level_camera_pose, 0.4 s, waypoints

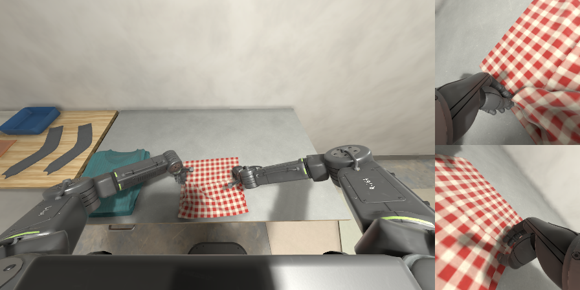R 95 703 324, 1 100 -7, -22 7 97, 24, tips 13 21 104, 18 57 105, 3 58 105, -11 58 102, -23 60 92. L -174 707 308, 1 86 -50, 0 -50 -87, 0, tips 12 -39 105, 18 -45 106, 4 -37 105, -10 -39 103, -23 -40 92. Base. Head 0 52. Camera 1530, 0 79 61, 100 0 0
R524676331501600493478507597024t500500500i500500500m500500500r500500500l500500500 L457677327501586450500450413000t500500500i500500500m500500500r500500500l500500500 B500500500 E500500

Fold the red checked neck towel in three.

R524677331501600493478507597025i500501500 Lt505466480i497523489m500509495r500499500
